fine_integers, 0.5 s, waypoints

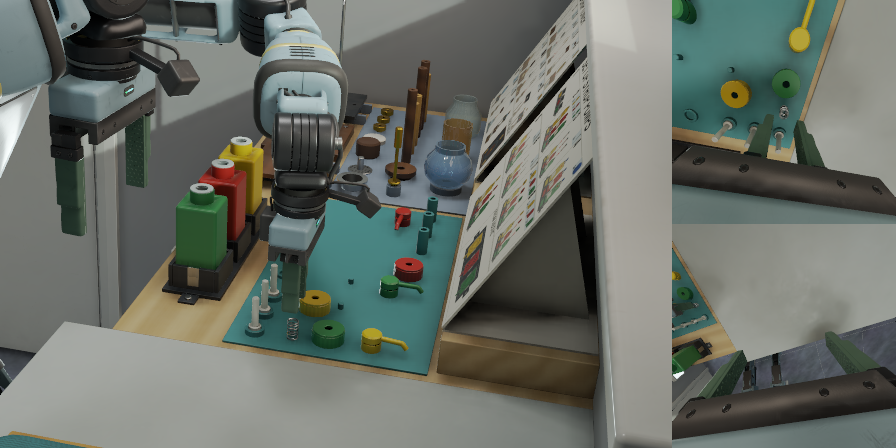R 443 -263 309, 0 -1 -100, 0 -100 1, 110. L 531 46 63, 0 0 -100, 10 -99 0, 30. Base. Camera 887 -1062 717, -24 87 -43, 95 30 6
44327,-26326,30853,31362,4,-16,11000,53117,4650,6272,-31356,-1628,61,2971,0,0,0

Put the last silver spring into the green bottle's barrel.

44325,-26339,30846,31367,1,-13,11000,53249,4643,3153,-31375,-1578,10,2971,-5,5,-1
